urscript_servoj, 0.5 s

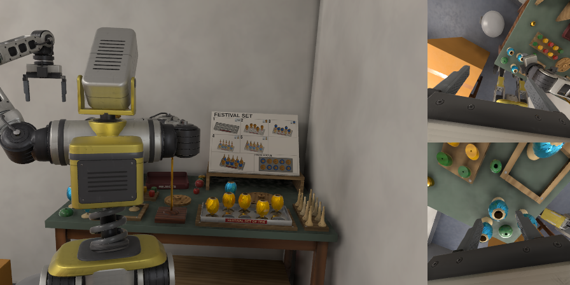R joints 88 2 -90 86 -91 90 -35, 399 67 116, -1 -1 -100, -88 -47 1, 65. L joints 139 37 -108 78 -55 110 -140, 430 223 423, 0 0 -100, -2 -100 0, 110. Torso joints 383. Base. Camera -972 -19 547, 94 -27 -20, -27 -96 4
servoj([1.5446, 0.0436, -1.5782, 1.4994, -1.5889, 1.5711, -0.6026]) # right
rq_move(105) # right
servoj([2.4277, 0.6419, -1.8917, 1.3568, -0.9520, 1.9228, -2.4416]) # left
rq_move(0) # left
set_torso([0.383])
set_base([0.000, 0.000, 0.0000])

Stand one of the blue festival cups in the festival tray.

servoj([1.5196, 0.0428, -1.5964, 1.4953, -1.6157, 1.5401, -0.6041]) # right
servoj([2.4272, 0.6418, -1.8915, 1.3560, -0.9517, 1.9229, -2.4419]) # left
set_base([0.000, 0.000, -0.0003])
